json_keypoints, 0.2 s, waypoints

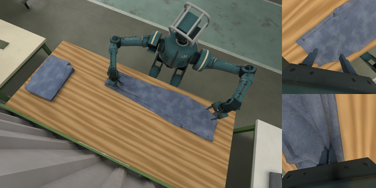R 470 -383 27, 0 -1 -100, 100 -8 0, 4. L 449 398 181, 9 -11 -99, -77 -64 0, 70. Base. Camera 909 -45 1112, -38 -8 -92, -39 92 8
{"right": {"points": [470.8, -381.7, 147.1, 458.1, -381.7, 27.2, 482.4, -383.7, 27.1]}, "left": {"points": [439.1, 410.5, 299.5, 414.7, 368.8, 180.8, 484.1, 426.6, 180.6]}, "base": [0.0, 0.0, 0.000]}

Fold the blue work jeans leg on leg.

{"right": {"points": [475.3, -382.3, 145.6, 455.0, -380.6, 25.7, 494.3, -383.9, 25.5]}, "left": {"points": [439.1, 410.4, 299.6, 414.8, 368.7, 180.8, 484.2, 426.5, 180.6]}, "base": [-0.1, 0.0, 0.000]}
